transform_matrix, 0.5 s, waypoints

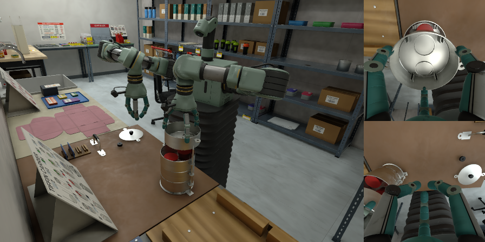R 452 -83 1109, 0 0 -100, -76 -65 0, 17, tips 0 -17 146, 14 8 146, -14 8 146. L 425 139 1107, -1 0 -100, 30 -96 0, 134, tips 0 76 148, 65 -37 148, -65 -37 148. Base. Camera 1037 555 1499, -74 -51 -43, -58 81 4
right matrix: 0.655 -0.756 -0.002 0.452 -0.756 -0.655 0.000 -0.083 -0.002 0.001 -1.000 1.109; gripper: 0.017; thumb: 0.000 -0.017 0.146; index: 0.014 0.008 0.146; middle: -0.014 0.008 0.146
left matrix: 0.955 0.296 -0.008 0.425 0.296 -0.955 -0.004 0.139 -0.008 0.001 -1.000 1.107; gripper: 0.134; thumb: 0.000 0.076 0.148; index: 0.065 -0.037 0.148; middle: -0.065 -0.037 0.148
base: 0.000 0.000 0.000

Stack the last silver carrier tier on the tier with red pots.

right matrix: 0.655 -0.756 -0.002 0.452 -0.756 -0.655 0.002 -0.083 -0.002 0.000 -1.000 1.110; index: 0.014 0.009 0.146
left matrix: 0.953 0.303 -0.008 0.443 0.303 -0.953 -0.003 0.134 -0.009 0.001 -1.000 1.088; gripper: 0.120; thumb: 0.000 0.059 0.151; index: 0.043 -0.025 0.152; middle: -0.043 -0.025 0.151
